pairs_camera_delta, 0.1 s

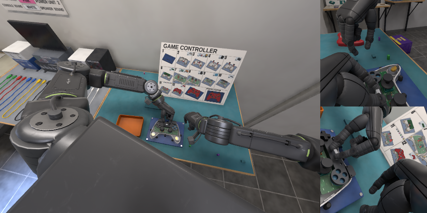R 135 91 523, 1 52 86, -33 -81 49, 12, tips 13 22 104, 13 56 105, 5 37 62, -8 34 55, -18 33 50. L 35 89 550, -6 94 33, -99 -10 9, 2, tips 13 -28 105, 13 -48 106, 6 -38 52, -9 -36 47, -18 -35 43. Base. Head 29 59. Camera 566, 0 -52 -86

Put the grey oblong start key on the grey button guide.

R: position x=+0 y=+0 z=+0 grip=-1 thumb thumb_x=+0 thumb_y=+0 thumb_z=+0 index index_x=+0 index_y=+0 index_z=+0 middle middle_x=+0 middle_y=+0 middle_z=+0 ring ring_x=+0 ring_y=-1 ring_z=-1 little little_x=+0 little_y=+0 little_z=+0 | L: position x=+0 y=+1 z=+2 rotation rx=+0.0 ry=+0.0 rz=+0.0 grip=-2 thumb thumb_x=+2 thumb_y=-13 thumb_z=-4 index index_x=+2 index_y=+12 index_z=-4 middle middle_x=+0 middle_y=+0 middle_z=+0 ring ring_x=+0 ring_y=+1 ring_z=+0 little little_x=+0 little_y=+0 little_z=+0 | base forward=+0 left=+0 turn_left=+0.0
